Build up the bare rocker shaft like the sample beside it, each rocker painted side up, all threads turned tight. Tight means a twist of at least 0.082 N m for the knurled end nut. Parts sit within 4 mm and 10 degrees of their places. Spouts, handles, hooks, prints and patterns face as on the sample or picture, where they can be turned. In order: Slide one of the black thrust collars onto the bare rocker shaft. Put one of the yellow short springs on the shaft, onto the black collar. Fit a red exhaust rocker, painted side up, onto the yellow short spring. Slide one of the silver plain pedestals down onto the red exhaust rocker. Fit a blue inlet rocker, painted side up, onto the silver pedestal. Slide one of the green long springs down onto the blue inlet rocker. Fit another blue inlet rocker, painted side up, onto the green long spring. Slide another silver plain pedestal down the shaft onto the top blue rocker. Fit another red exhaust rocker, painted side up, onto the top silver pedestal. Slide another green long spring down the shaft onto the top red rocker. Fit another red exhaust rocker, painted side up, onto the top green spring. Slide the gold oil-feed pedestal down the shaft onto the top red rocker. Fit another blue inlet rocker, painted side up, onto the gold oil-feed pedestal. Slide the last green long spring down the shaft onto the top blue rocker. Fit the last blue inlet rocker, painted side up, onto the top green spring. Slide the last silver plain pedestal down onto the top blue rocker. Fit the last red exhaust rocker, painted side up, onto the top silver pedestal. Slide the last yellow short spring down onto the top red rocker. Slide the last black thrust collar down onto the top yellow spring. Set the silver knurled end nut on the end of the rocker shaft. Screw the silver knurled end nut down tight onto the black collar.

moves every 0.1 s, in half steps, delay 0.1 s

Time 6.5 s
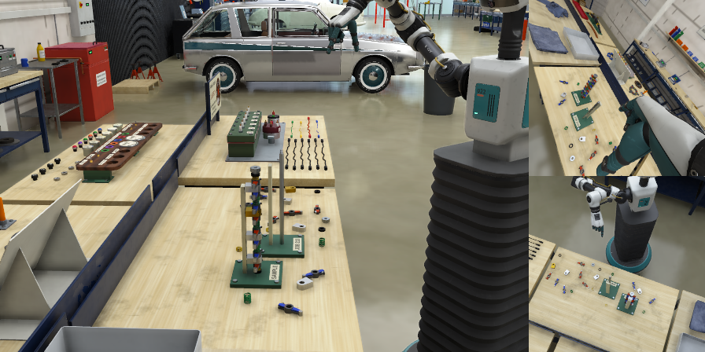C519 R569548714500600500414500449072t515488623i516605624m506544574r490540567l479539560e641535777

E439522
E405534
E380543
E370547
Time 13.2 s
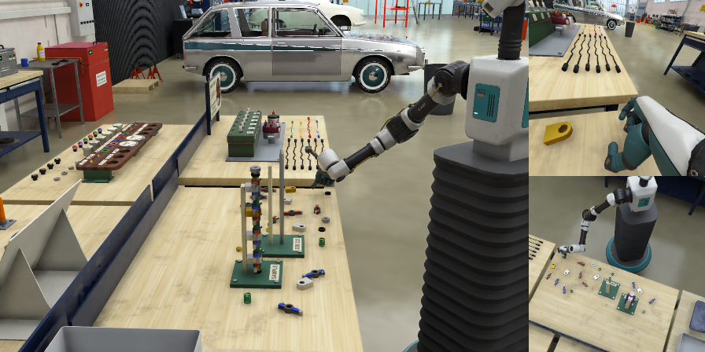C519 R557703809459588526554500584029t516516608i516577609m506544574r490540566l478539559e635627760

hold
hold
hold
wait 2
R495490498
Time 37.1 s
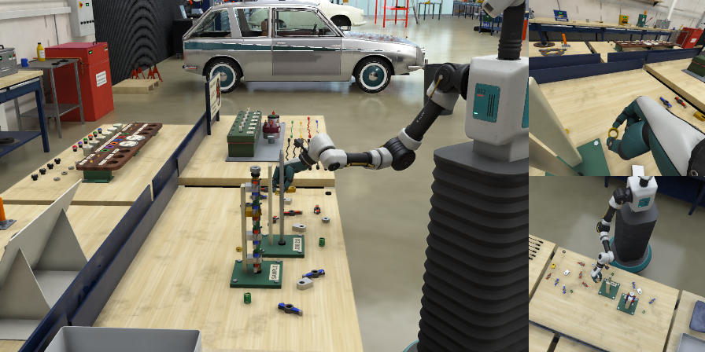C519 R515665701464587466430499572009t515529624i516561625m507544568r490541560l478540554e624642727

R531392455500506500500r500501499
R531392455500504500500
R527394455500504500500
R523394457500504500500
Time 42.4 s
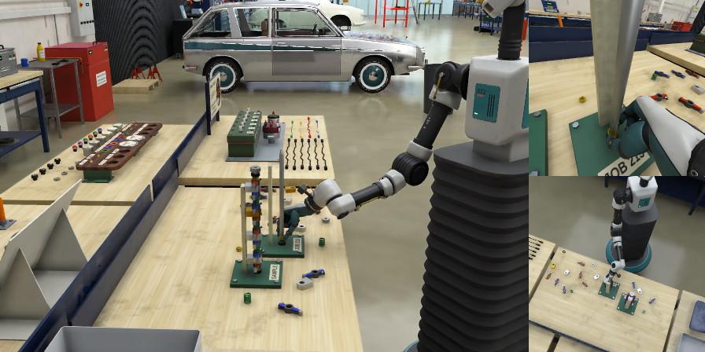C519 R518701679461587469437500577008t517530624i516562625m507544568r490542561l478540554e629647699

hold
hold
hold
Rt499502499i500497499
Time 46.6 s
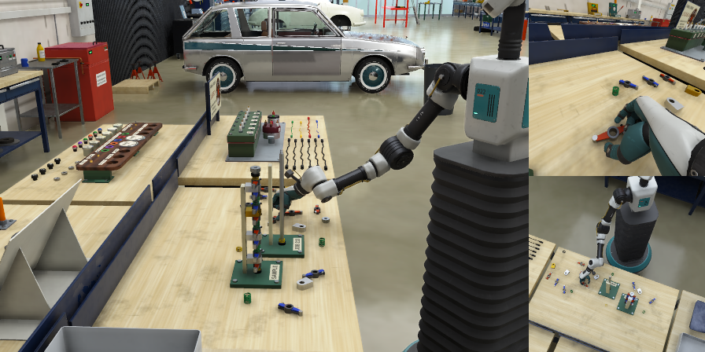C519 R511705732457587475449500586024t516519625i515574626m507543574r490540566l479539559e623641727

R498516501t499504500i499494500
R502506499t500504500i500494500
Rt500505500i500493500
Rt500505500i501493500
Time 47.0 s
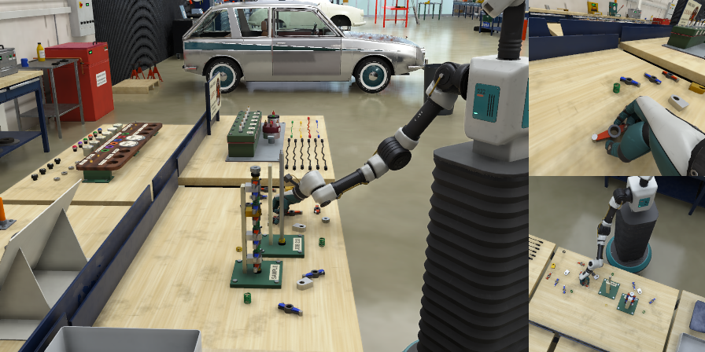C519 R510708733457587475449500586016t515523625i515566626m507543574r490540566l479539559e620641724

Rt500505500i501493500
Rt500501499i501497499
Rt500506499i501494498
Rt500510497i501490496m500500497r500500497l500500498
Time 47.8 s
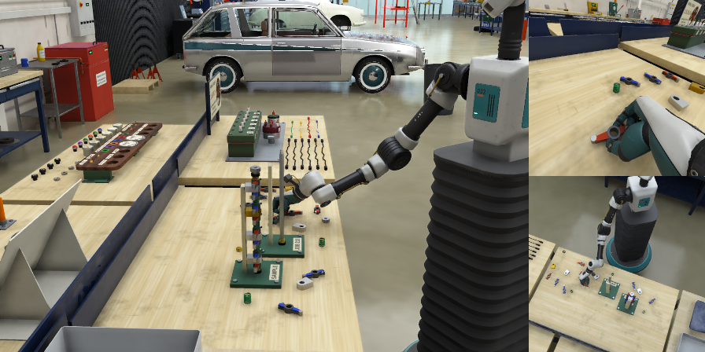C519 R510708733457587475449500586012t515526624i515562626m507543571r490540563l479539557e620641724

R502462499m500500497r500501498l500501498
R501440497
R506418486501498502500
R514400471501494502500t501507498i501493498m500501499r500501498l500500499
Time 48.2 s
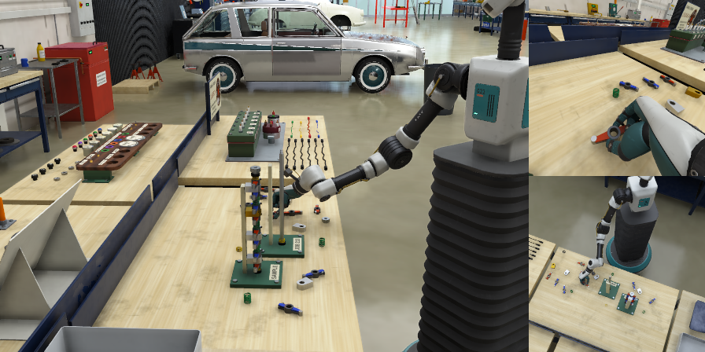C519 R510701732457587475449500586012t515526625i515562626m507543568r490541561l479540555e622641727

R522390454500492500500t501508498i501492497m500501498
R525388443500490500500t501509498i501491497r500501498l500501498
R526390436500490500500t501511498i501490497m500500497r500501498
R528394435500490500500t502512497i502489497r500501498l500501498
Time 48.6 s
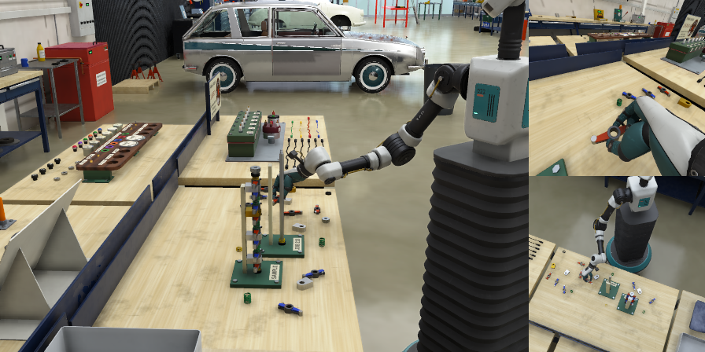C519 R514681724458586473445499584012t515526624i515561625m507545566r490542559l478541553e627640735

R529394432499490498500m500500498r499501498
R528396430499488498500
R527394429500488500500i502488496m500501499l500500499
R527396429500488500500
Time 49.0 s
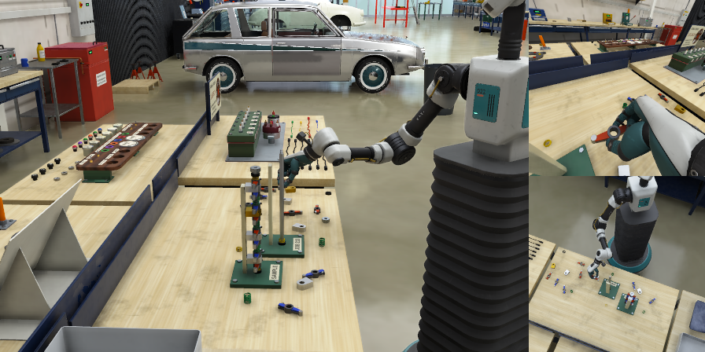C519 R519662711460587470439499580011t516527624i516562626m507545564r490543557l478542552e627640736

R527396429500490500500
R525396429500490500500
R523394429500490500500
R516398429500488500500
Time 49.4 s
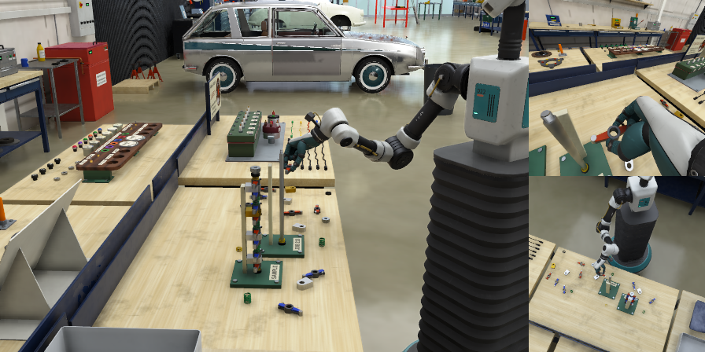C519 R524642697462587468434499575012t516527624i516561625m507545563r489543556l478541551e623641728

R512404434500490500500
R504416440500490500500
R499428449500492500500
R495442458500494500500
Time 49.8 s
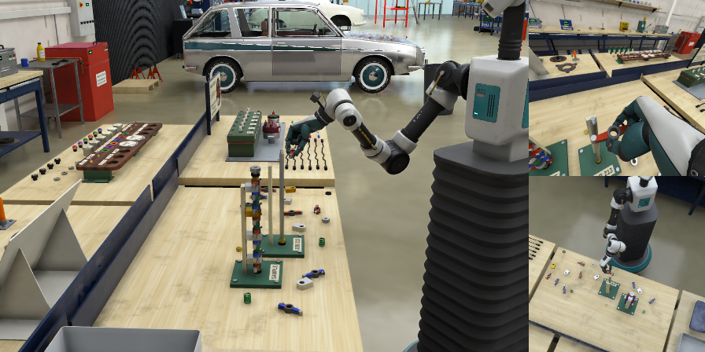C519 R526625685464587465429499571012t516527624i516561625m507545563r489543556l478541551e615640710

R494458470500496500500
R497472479
R499482489
R502490495
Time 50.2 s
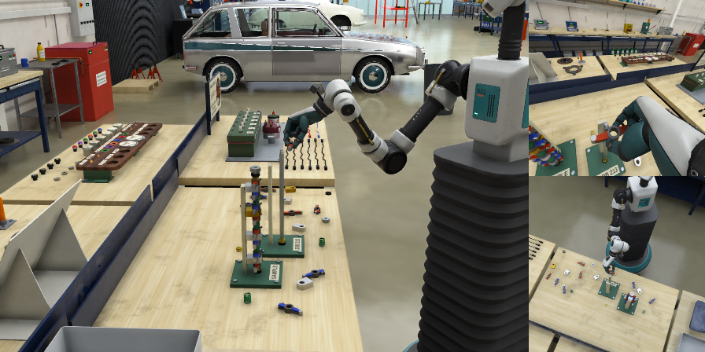C519 R525618680465587464428499569012t516527624i516561625m507545563r489543556l478541551e610637700

hold
hold
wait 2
R490496498
R479496499499498498500
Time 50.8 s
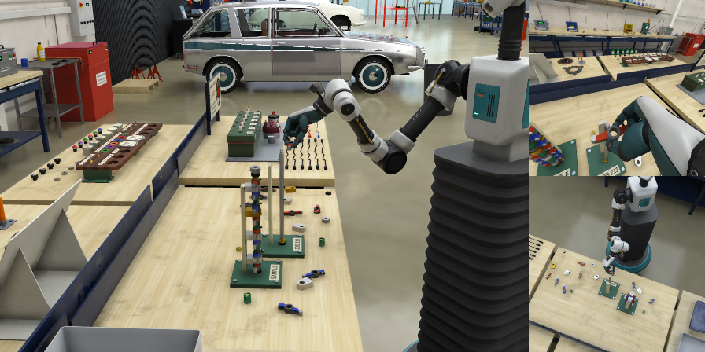C519 R524618679465587464428499569012t516527624i516561625m507545563r489543556l478541551e609636699

R470496499
R469498500498498501500
R477500498
R487504497501498502500
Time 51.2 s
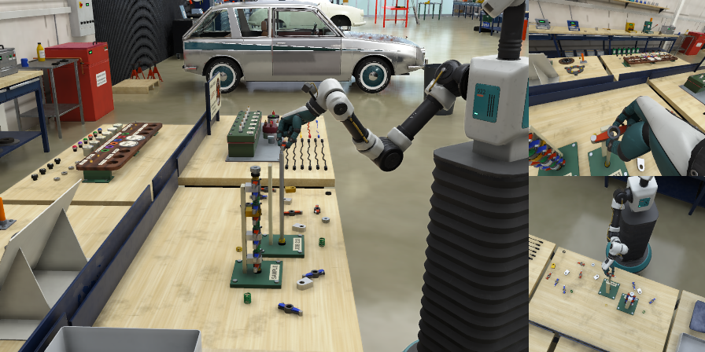C519 R518618679466587463427500568012t516527624i516561625m507545563r489543556l478541551e607634699

R497510499
R502516499
R504520500
R504522498
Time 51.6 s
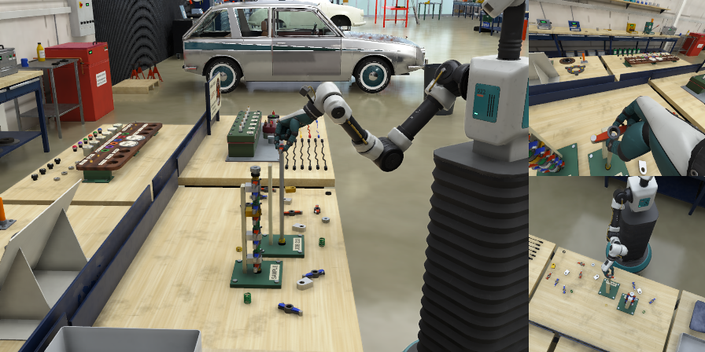C519 R517621679466587463426500567012t516527624i516561625m507545563r489543556l478541551e607634700

R502528499
R502538499
R504556498
R504574498
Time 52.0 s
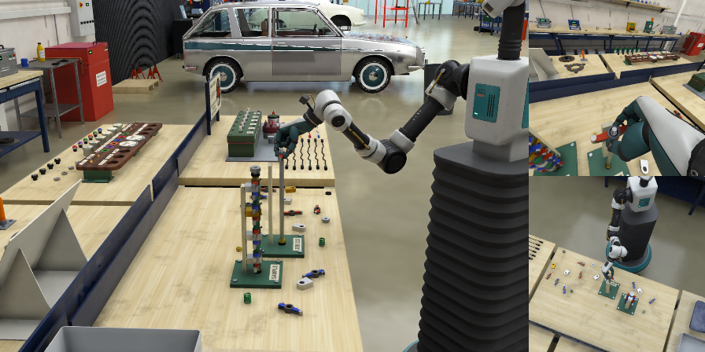C519 R517628679466587463426500567012t516527624i516561625m507545563r489543556l478541551e610637702

R504594500
R504606500
R504614498
R504614498
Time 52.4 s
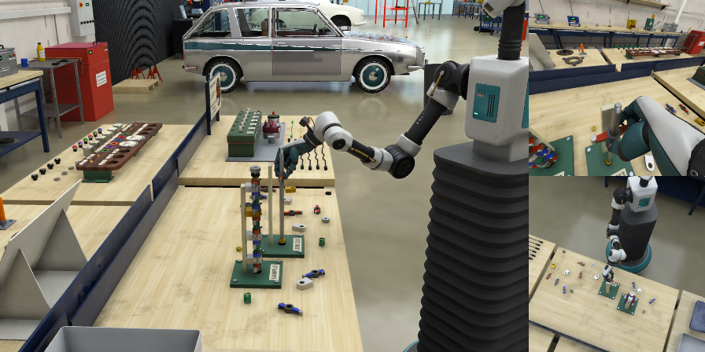C519 R517648679466587463426500567012t516527624i516561625m507545563r489543556l478541551e618642705

R502612499
R504614498
R503612501
R504612500
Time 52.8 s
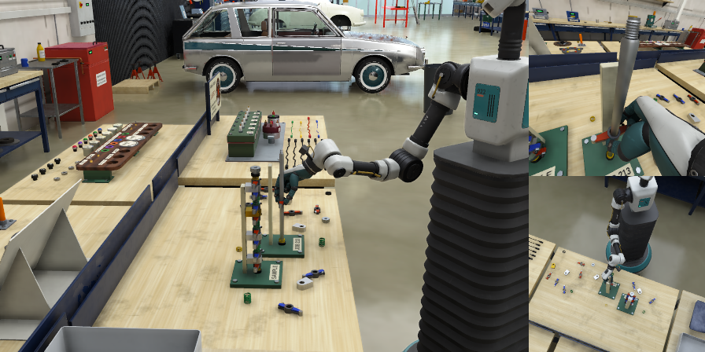C519 R517670679466587463426500567012t516527624i516561625m507545563r489543556l478541551e626646705

R502604499
R504596498
R502580499
R504564500
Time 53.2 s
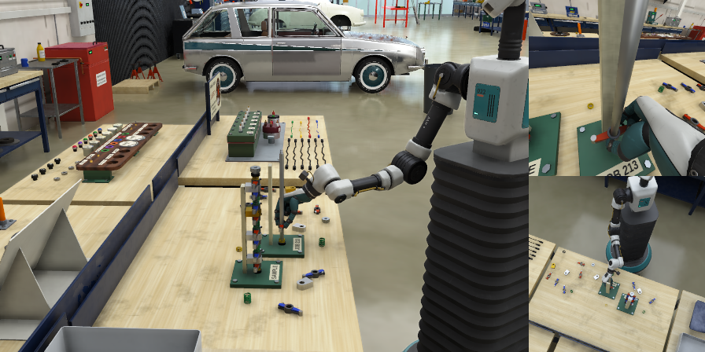C519 R517691679466587463426500567012t516527624i516561625m507545563r489543556l478541551e629648704

R502540499
R502524499
R502508499
hold
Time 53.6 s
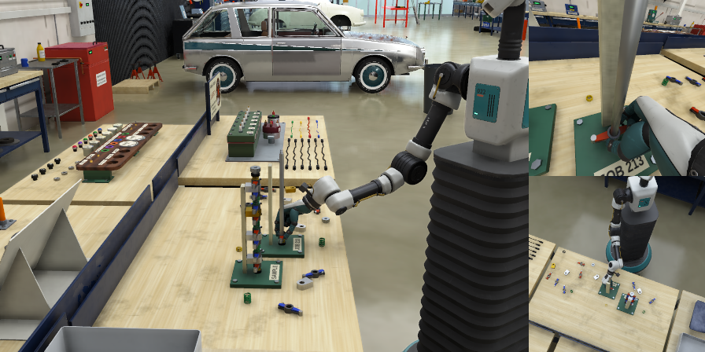C519 R517700679466587463426500567012t516527624i516561625m507545563r489543556l478541551e629648702

hold
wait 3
R500494500
hold
hold
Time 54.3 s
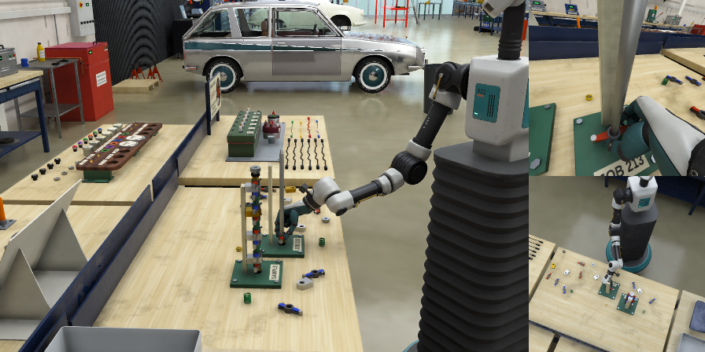C519 R517700679466587463426500567012t516527624i516561625m507545563r489543556l478541551e629648702

hold
Rt502509498i501492498
Rt500503499i500497499
Rt500499500i500501500
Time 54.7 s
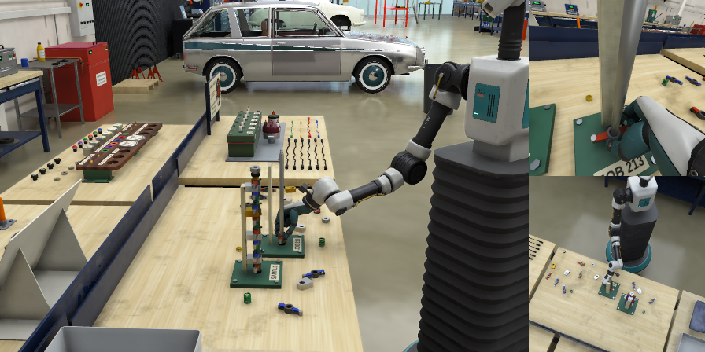C519 R517700679466587463426500567012t516527624i516562626m507545563r489543556l478541551e628648702

Rt500497500i500503500
Rt500495500i500505500
Rt500483500i500520500m500498503r500498503l501499504
Rt499486500m499499506r500499503l500499503
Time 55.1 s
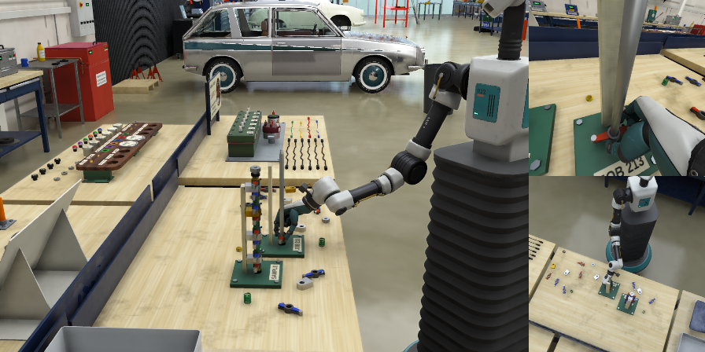C519 R517699679466587463426500567018t516522624i516566626m507545563r489543556l478541551e628648702

Rt499491500m499500507r500498507l501498506
Rm500500506l500499503
Rm500500505r500500504l500500503
Rm500499504r500500502l500500502
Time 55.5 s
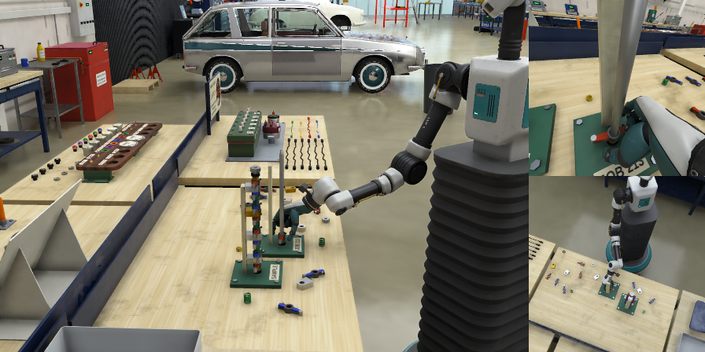C519 R517699679466587463426500567038t515511624i516583626m506544571r490541563l478539557e628648702

R502488499i499500500r500500502
R505478502
R515464508l501500501
R528462520
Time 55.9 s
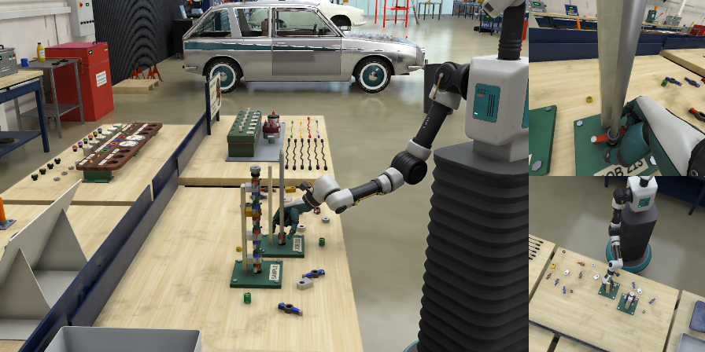C519 R517697679466587463426500568038t515511624i515583626m506543574r490541565l478539558e629648703

R541468529500502500500l501500501
R549478536500506500500
R548490539498516501500
R541496538498524501500
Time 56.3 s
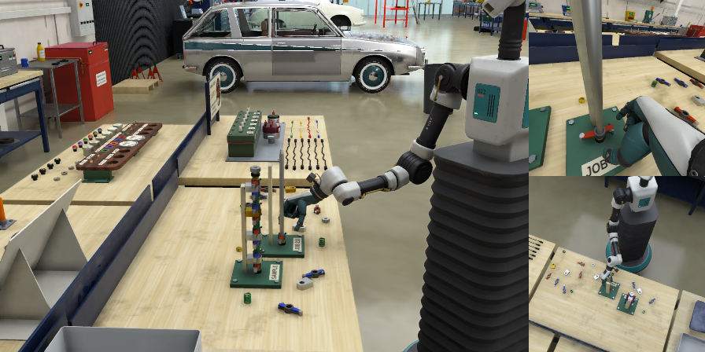C519 R525692685465587464428500569038t515511624i515583626m506543574r490541566l479539559e635650710

R531502536498534501500
R523506533500540500500
R518508531500542500500
R514508529500542500500
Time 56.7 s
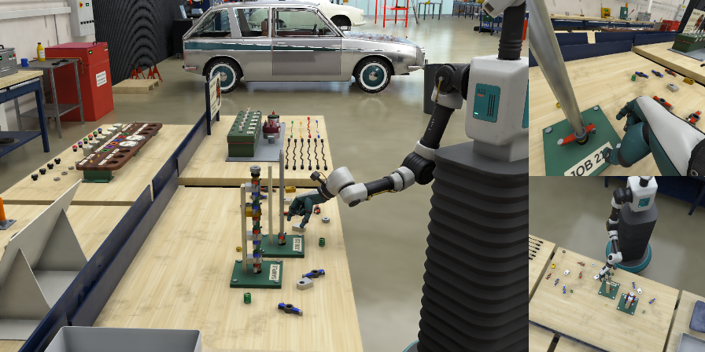C519 R530693693457586472446500584038t515511624i515583626m506543574r490541566l479539559e640651712

R513508527501542502500
R513508527501544502500
R511508526501544502500
R509508527500544500500
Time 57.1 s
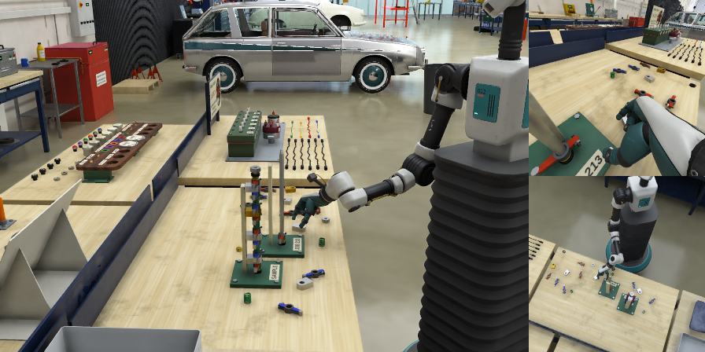C519 R532695699450586485471500596038t515511624i515583626m506543574r490541566l479539559e640651708

R508508525500544500500
R510508524500542500500
R510508524501542502500
R507508523501540502500
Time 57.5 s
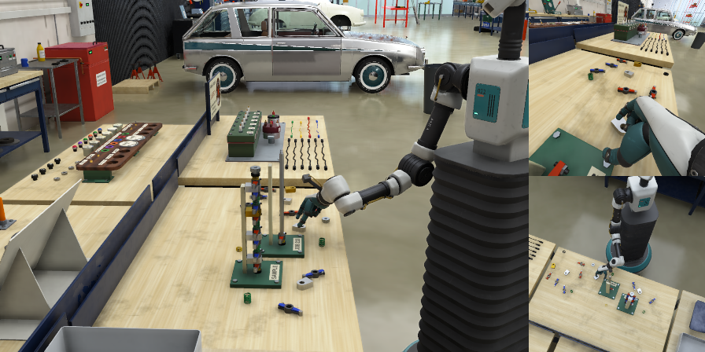C519 R533697705448585500500500600038t515511624i515583626m506543574r490541566l479539559e635650704

R506506521500536500500
R504504518500532500500
R505502515500526500500
R505502511501520502500
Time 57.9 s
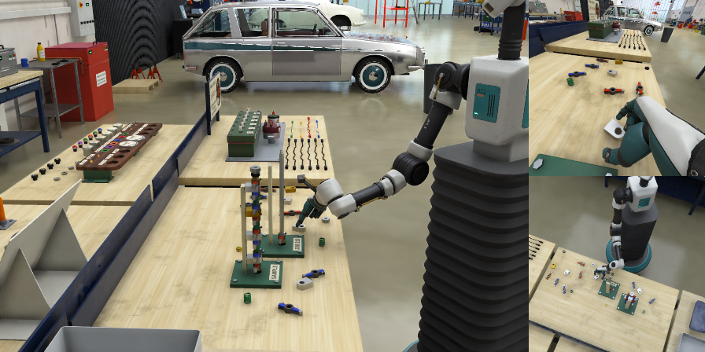C519 R534699709449585512524500597038t515511624i515583626m506543574r490541566l479539559e629648700

R504500509500514500500
R503500505500508500500
R501498502500504500500
hold
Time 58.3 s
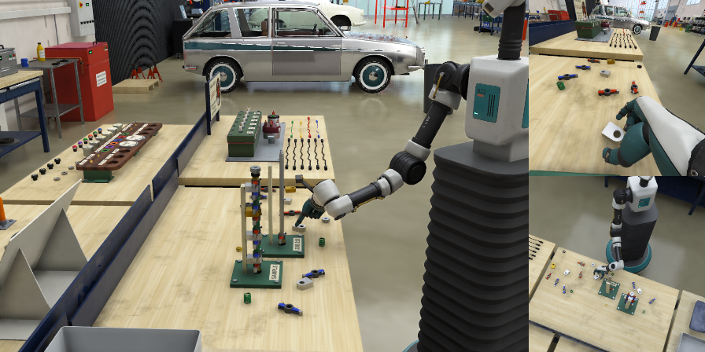C519 R535700711450585517532500595038t515511624i515583626m506543574r490541566l479539559e627647699

hold
R504496498
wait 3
R501508506t500505500i500496500
R500520513
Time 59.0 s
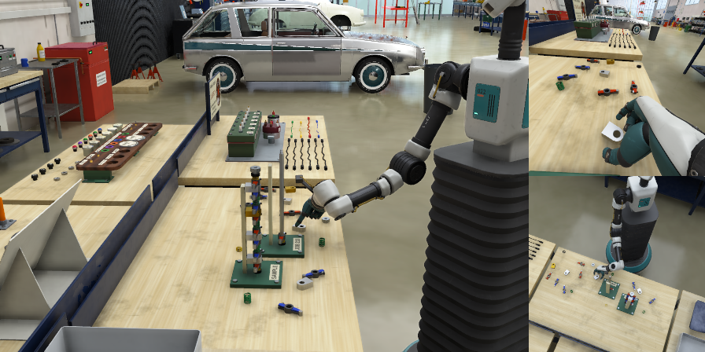C519 R535700711450585517532500595038t515511624i515583626m506543574r490541566l479539559e626647699

R500530518i500496500
R501532515t500504500i500495500
R503526510i500495500
R502516504t500504500i500494500
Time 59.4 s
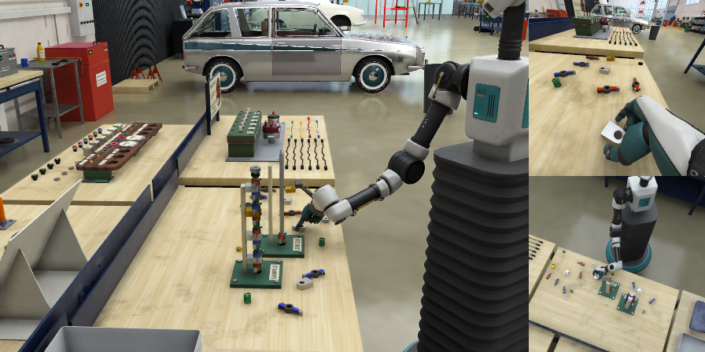C519 R535706714450585517532500595029t515516624i515577626m506543574r490541566l479539559e625646700

R500506500t500504500i500494500
R502500499t500504500i500493500
Rt500504500i500493500
Rt500504500i500493500
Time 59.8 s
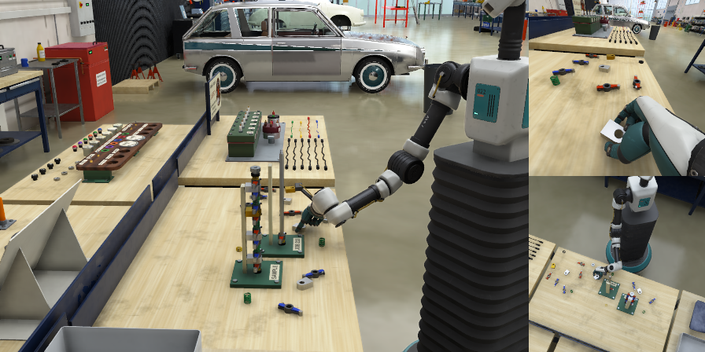C519 R535708714450585517532500595021t515521625i515570626m506543574r490541566l479539559e625646699

Rt500504500i500493500
Rt500503500i500495499
Rt501509498i502490497m500500498r500500499l500500499
Rt501516496i502485495m500500497r500500497l500500497
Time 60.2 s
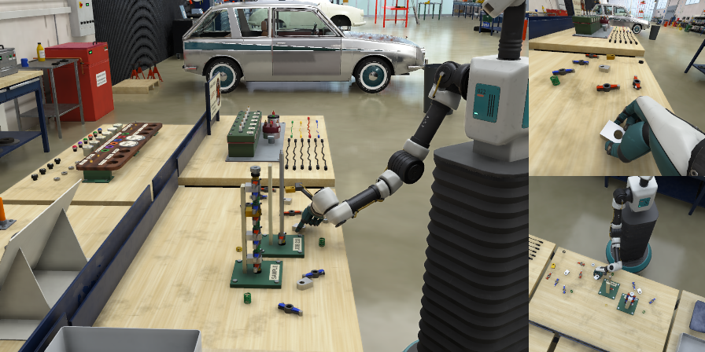C519 R535708714450585517532500595018t515522625i515566626m506543574r490541566l479539559e625646699

Rt502519495i503483494m500500497l501500497
R502492499t501519495i502482494m500500497r500500497
R502484499m500500497r500500497l501501498
R502466499m500500497l500500498
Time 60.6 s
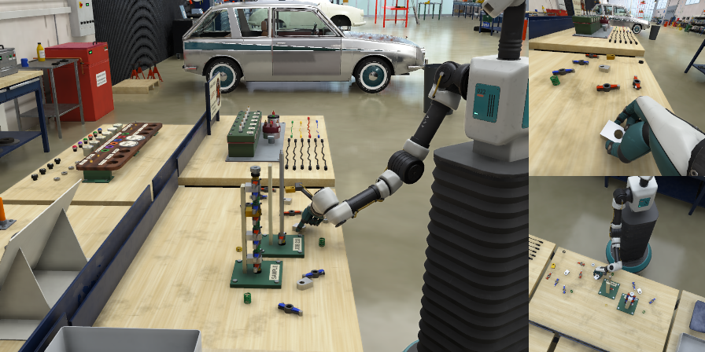C519 R535708714450585517532500595016t515523624i515565625m506544570r490541562l479539556e625646699

R502448499m500500497r500500497l500500498
R501426493500498500500t502518496m500500497r500501497l500500498
R502408481500494500500
R501394470500488500500m500500497r500501497l500501498
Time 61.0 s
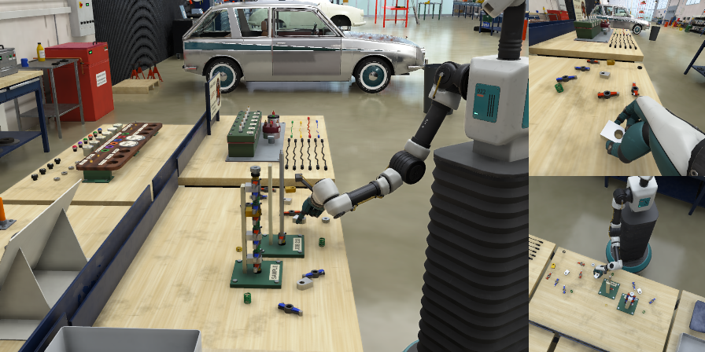C519 R534697714450585516531500595016t515523624i515565625m506544567r490541559l479540554e627647701

R502388463500484500500
R500388460500484500500
R500388455500484500500m500501498r500501499l500501499
R499388453501482502500
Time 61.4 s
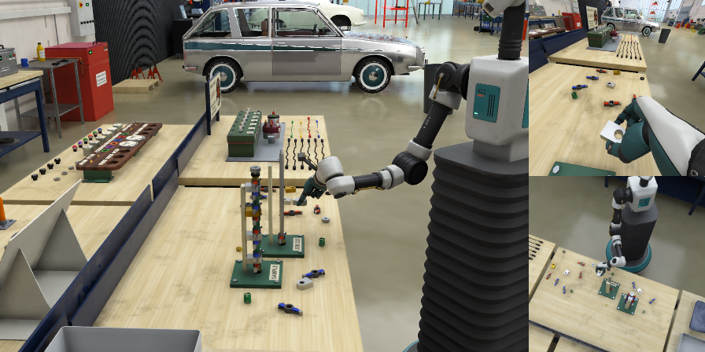C519 R534677707449585511522500598016t515523624i515565625m506544564r490542557l478541552e629648702

R501388453503480501500
R500388451502480499500
R498388452500482500500
R497390453500482500500
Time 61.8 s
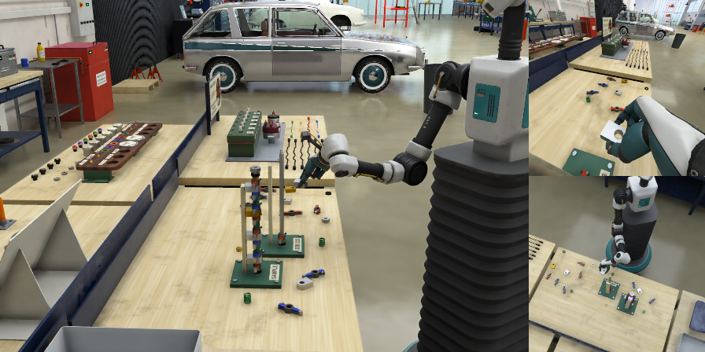C519 R534656697448585505509500600017t515523624i515565625m506545563r490542556l478542551e627646696

R497392453500480500500
R495392453500480500500
R491398455501482502500t503519495i503483495r500501499
R489408459501484502500
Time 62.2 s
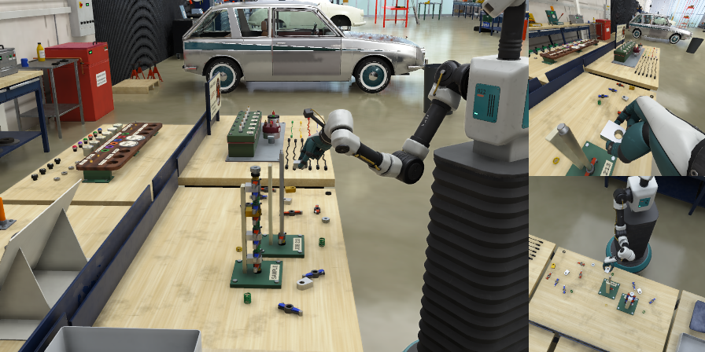C519 R533635688448585498496500600017t515523624i515565625m506545563r490542556l478542551e621642687

R487422464500486500500
R484436472500488500500
R484448477498490501500
R487464482
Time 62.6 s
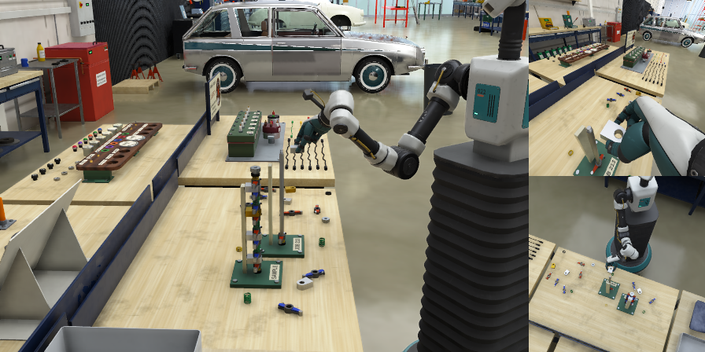C519 R529622682448585494487500599016t515524624i515566626m506545563r490543556l478542551e614635679

R492474488501496502500
R496484493501498502500
hold
R502496499
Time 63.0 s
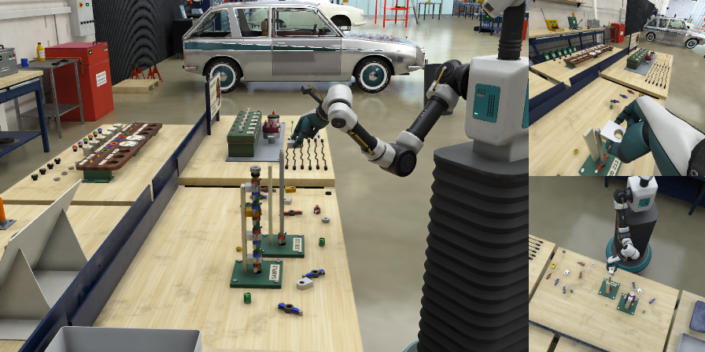C519 R527618679447585492485500599016t515524624i515566626m506545563r490543556l478542551e612632676

hold
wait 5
R506496499
hold
hold
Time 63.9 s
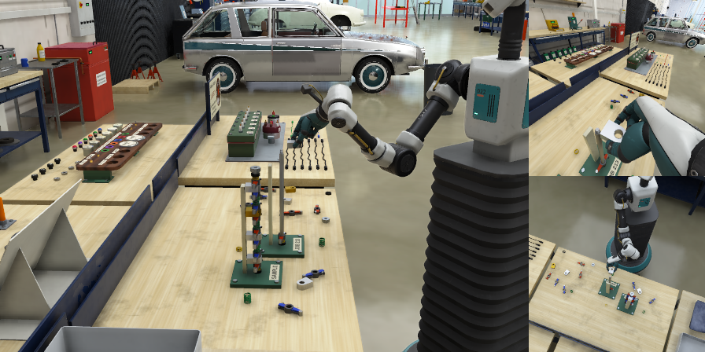C519 R528618680447585492485500599016t515524624i515566626m506545563r490543556l478542551e612632676

hold
R490496498
R479496497500502500500
R463496498500504500500
R456496497500506500500
